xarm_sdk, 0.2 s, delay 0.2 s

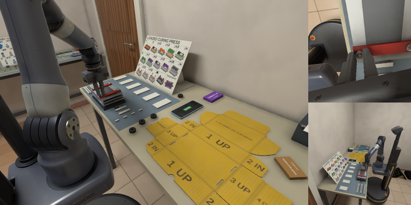R 288 284 89, 0 0 -100, 99 17 0, 15. Base. Camera 94 -477 445, 48 71 -51, 80 -59 -7
arm.set_servo_cartesian([288.5, 283.9, 88.8, -179.9, 0.1, 99.8])
arm.set_gripper_position(115)
base.move(0.0, 0.0, 0.0)

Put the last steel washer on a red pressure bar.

arm.set_servo_cartesian([287.8, 283.8, 80.4, -180.0, 0.0, 99.8])
arm.set_gripper_position(76)
base.move(0.0, -0.1, 0.0)
